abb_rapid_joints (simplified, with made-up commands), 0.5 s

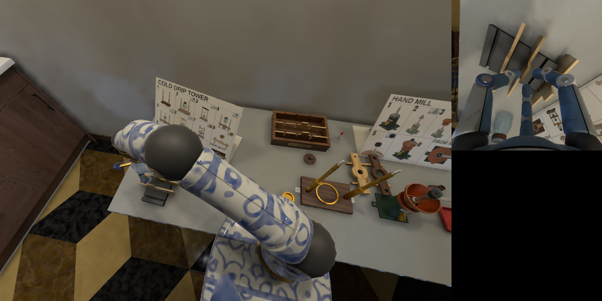R joints -75 54 -7 79 8 48 68, 240 524 93, -1 0 -100, 100 -4 -1, 25, tips 0 -21 147, 18 10 146, -18 10 147. Torso joints 585. Base. Head 12 60. Camera 5 165 812, 49 10 -87, 21 -98 0
MoveAbsJ [-75.3,53.5,-7.0,79.5,8.2,47.5,68.0], v10, fine, tool0;
g_MoveTo 25.1;
Set_thumb [0.0,-20.7,146.6];
Set_index [17.5,9.9,146.4];
Set_middle [-18.1,10.3,146.7];
Set_torso [585.0];
Set_base [0.0,0.0,0.0];
Set_head [11.9,60.1];

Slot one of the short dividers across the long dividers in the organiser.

MoveAbsJ [-75.1,56.0,-6.7,79.2,8.4,45.3,67.9], v50, fine, tool0;
g_MoveTo 14.2;
Set_thumb [0.0,-14.3,146.6];
Set_index [13.5,7.9,146.4];
Set_middle [-12.2,6.9,146.8];
Set_base [-0.1,0.0,0.0];
